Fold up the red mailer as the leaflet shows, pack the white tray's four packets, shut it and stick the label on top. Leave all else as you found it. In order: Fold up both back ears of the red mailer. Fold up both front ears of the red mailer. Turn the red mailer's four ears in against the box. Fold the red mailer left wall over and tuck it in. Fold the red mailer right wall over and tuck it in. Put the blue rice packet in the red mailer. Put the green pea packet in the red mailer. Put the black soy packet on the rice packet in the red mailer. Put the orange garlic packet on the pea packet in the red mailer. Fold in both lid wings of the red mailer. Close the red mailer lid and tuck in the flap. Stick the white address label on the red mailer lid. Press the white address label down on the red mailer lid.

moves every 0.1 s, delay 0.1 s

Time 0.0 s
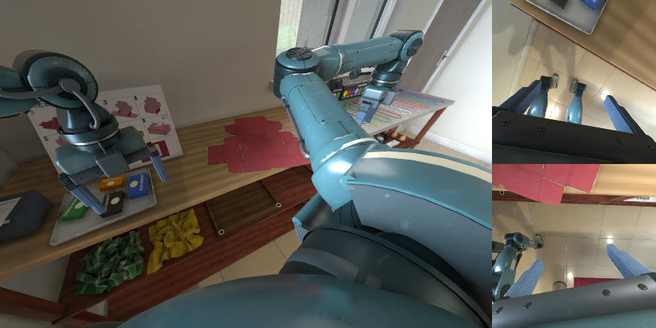C540 R594564374501600501574499568110e525520345 L441568306500600500573500568110e402508242 E457540

hold
B501499498
B503495494
B506490488
B510485481
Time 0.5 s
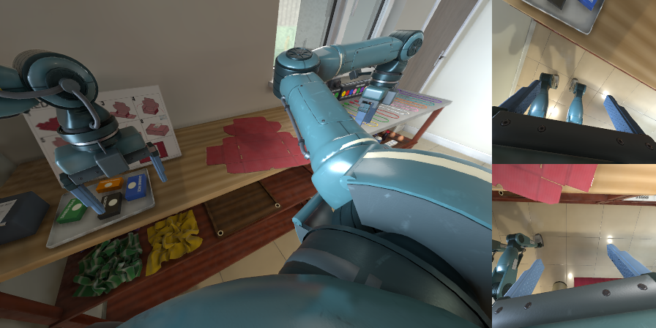C540 R594563374501600501574499568110e524520345 L441568306500600500573500569110e402508241 E457540

B513480474
B515476469
B517472465
B519469461
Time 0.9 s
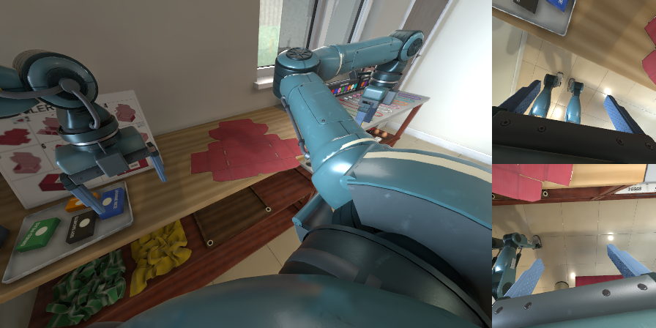C540 R594564374501600501574499568110e523520344 L441568306500600500573500568110e401508239 E457540

B521466458
B522464454
B523463452
B523462451
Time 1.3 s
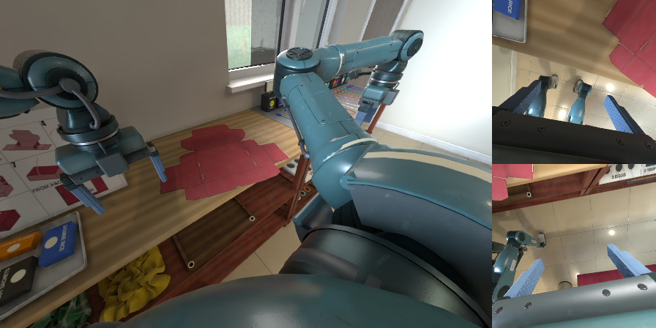C540 R594564374501600501574499568110e522520343 L441568306500600500573500568110e401508237 E457540

B523461451
B523462452
B522464454
B521466457
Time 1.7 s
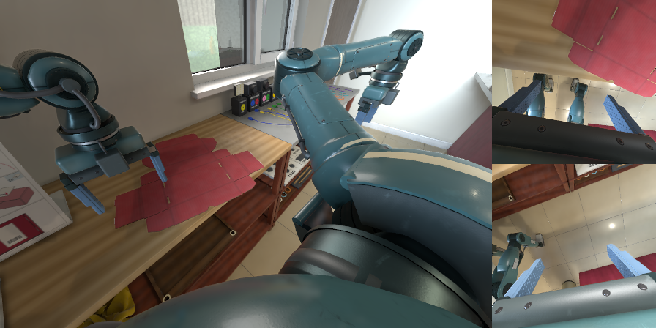C540 R594564373501600501574499568110e522520343 L441568306500600499573500568110e401508237 E457540

B520468460
B518471463
B515475468
B513479473
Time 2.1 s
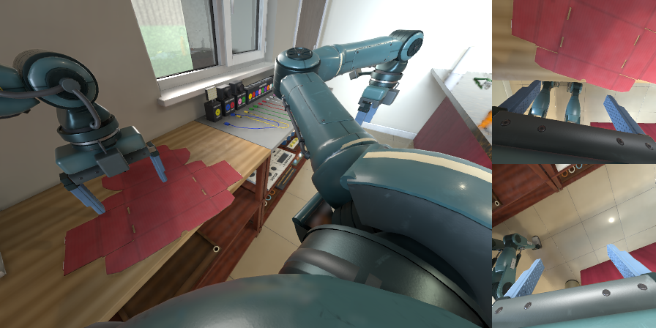C541 R594564373501600501574499568110e523520344 L441568306500600499573501568110e401508239 E457540

B511484479
B508488485
B504493492
hold
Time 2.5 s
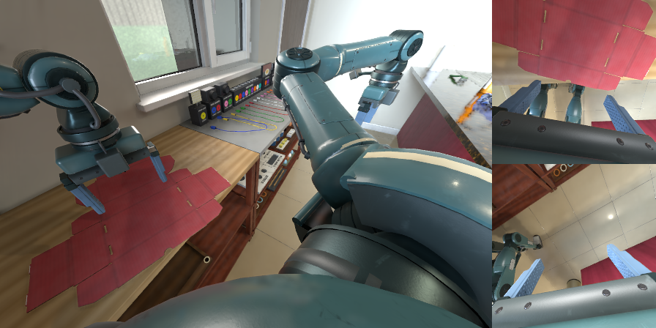C541 R594564373501600501574499568110e524520345 L441568306500600499573500568110e402508241 E457540

hold
hold
hold
hold
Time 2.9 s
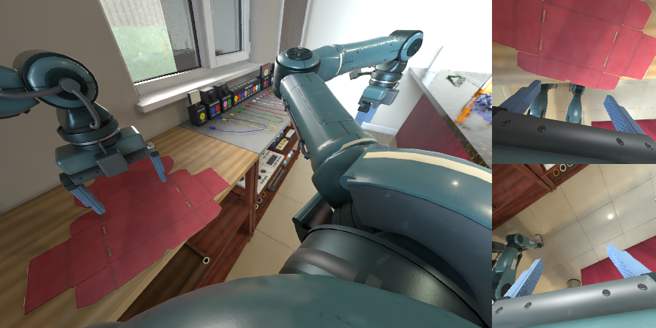C540 R594564374501600501573499568110e525520345 L441568306500600500573500569110e402508242 E457540

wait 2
E505500
E523502
E552504
E586507
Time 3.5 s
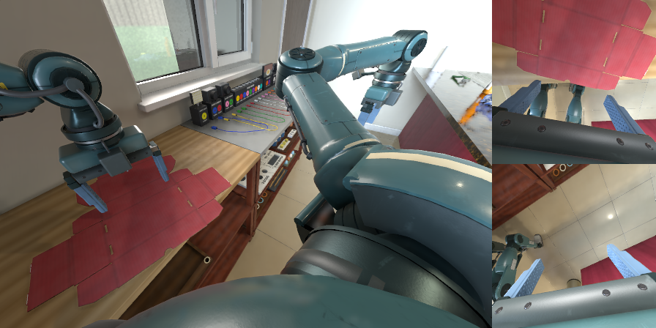C541 R598564371501600501575499566110e528520345 L443568307500600500575500567110e402508244 E459541

E616510
E637512
E644512
E639512
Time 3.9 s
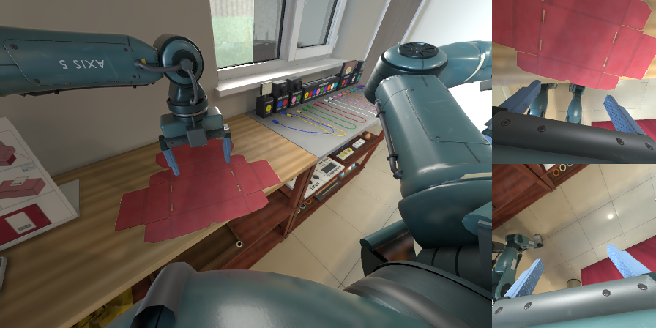C543 R648563317501600500596499528110e574519323 L481567324500600500596500529110e418507284 E483543

E622510
E593508
E558505
hold
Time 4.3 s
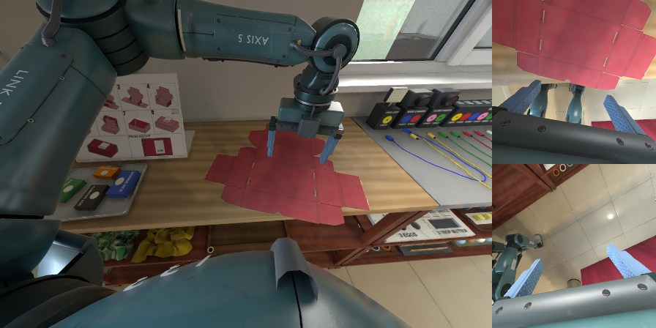C545 R673562227501600500597499474110e612518271 L533566320500600500597500475110e458506319 E515545

hold
hold
hold
hold
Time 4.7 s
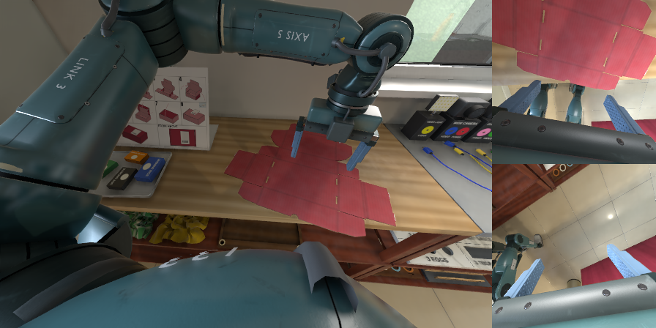C546 R671562210501600500594499465110e615518259 L542566316500600500594500466110e467506323 E521546

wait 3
R500499500499500499500
R501497500499499498500
R501495501498498498500e499503503
R502493501498498497500e498507505
R502491502497497495500e497508507
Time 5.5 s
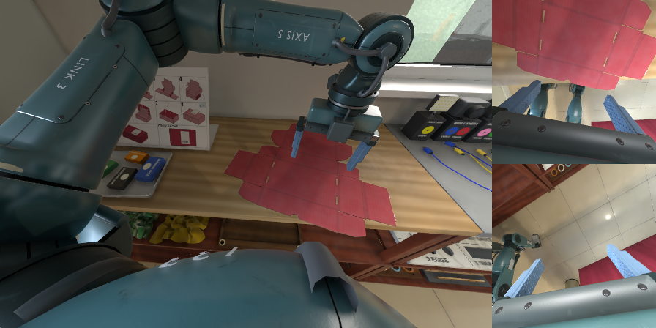C546 R672561210503600498594497466110e615519260 L542566316500600500594500466110e467506323 E521546

R503489503496496494500e496508508
R503487505496496494500e496512509
R503486506495495493500e495513510
R504484508494493492500e493513511
